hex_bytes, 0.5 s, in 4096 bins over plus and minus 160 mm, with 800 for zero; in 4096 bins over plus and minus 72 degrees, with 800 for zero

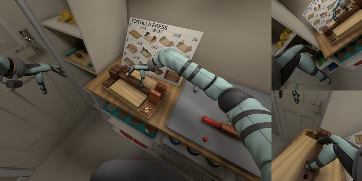R -5 421 390, -33 88 -35, -77 -3 64, 67, tips 13 1 105, 20 81 106, 5 81 105. L -332 330 296, 0 100 1, -37 1 -93, 81, tips 13 10 103, 20 -88 105, 5 -90 105. Base. Camera 508, 0 79 61, 100 0 0

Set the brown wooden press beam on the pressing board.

7FD8057F58008008000007E763180880491D7E281192180A800800800800800800000800800800800800800800800800800800800
